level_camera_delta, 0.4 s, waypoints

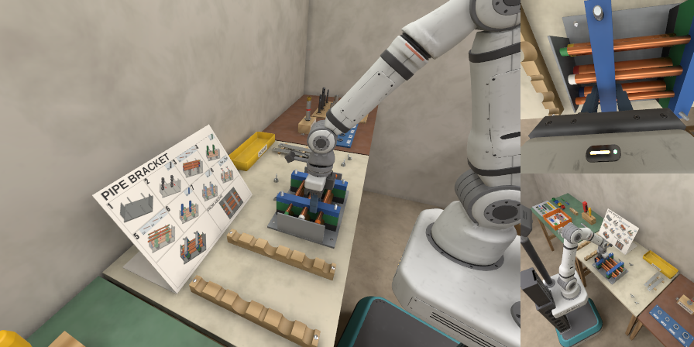R 149 477 554, 0 100 0, 43 0 90, 30. Base. Camera 558, -2 54 84, 100 4 0

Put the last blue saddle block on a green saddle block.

R500500500501501500512 B500500500
